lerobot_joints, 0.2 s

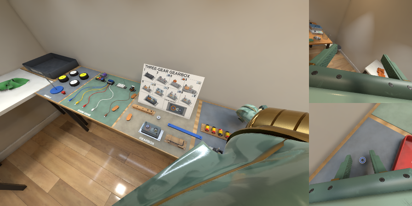R joints -30 38 38 78 24 -66 -86, 116 -783 38, -7 -70 -71, -100 9 0, 45. L joints 67 24 43 139 109 121 -59, 221 634 610, 32 95 -7, 91 -28 29, 110. Torso joints 427. Base. Head -31 48. Camera 105 -41 640, 57 -34 -75, -52 -85 0
{"right_j1.pos": -30.4, "right_j2.pos": 38.4, "right_j3.pos": 37.9, "right_j4.pos": 77.7, "right_j5.pos": 24.1, "right_j6.pos": -66.2, "right_j7.pos": -85.8, "right_grip.pos": 41, "left_j1.pos": 66.6, "left_j2.pos": 23.7, "left_j3.pos": 43.0, "left_j4.pos": 139.0, "left_j5.pos": 109.2, "left_j6.pos": 120.8, "left_j7.pos": -59.2, "left_grip.pos": 100, "t1.pos": 426.8, "forward.pos": 0.0, "left.pos": 0.0, "turn_left.pos": 0.0, "pan.pos": -31.3, "tilt.pos": 48.5}

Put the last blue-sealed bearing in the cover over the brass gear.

{"right_j1.pos": -29.8, "right_j2.pos": 38.5, "right_j3.pos": 37.0, "right_j4.pos": 75.9, "right_j5.pos": 23.1, "right_j6.pos": -64.5, "right_j7.pos": -85.8, "right_grip.pos": 29, "left_j1.pos": 66.6, "left_j2.pos": 23.7, "left_j3.pos": 43.0, "left_j4.pos": 139.0, "left_j5.pos": 109.2, "left_j6.pos": 120.8, "left_j7.pos": -59.2, "left_grip.pos": 100, "t1.pos": 426.8, "forward.pos": 0.1, "left.pos": 0.0, "turn_left.pos": 0.0, "pan.pos": -31.2, "tilt.pos": 48.4}
